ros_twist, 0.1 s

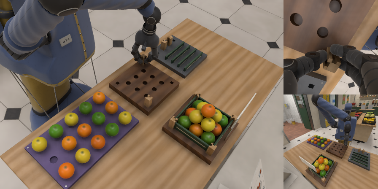R 512 90 58, -8 3 -100, -97 -23 7, 9, tips 0 -18 176, 15 8 175, -15 20 179. Base. Camera 914 -778 945, -26 58 -77, 87 49 8

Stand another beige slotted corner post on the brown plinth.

twist: {linear: {x: -0.004, y: 0.001, z: -0.005}, angular: {x: 0.00, y: 0.00, z: 0.00}}
gripper: {position: 0.000}
thumb: {thumb_x: 0.000, thumb_y: -0.024, thumb_z: 0.010}
index: {index_x: 0.000, index_y: 0.000, index_z: 0.000}
middle: {middle_x: 0.000, middle_y: 0.018, middle_z: 0.002}
cmd_vel: {linear: {x: 0.000, y: 0.000}, angular: {z: 0.00}}
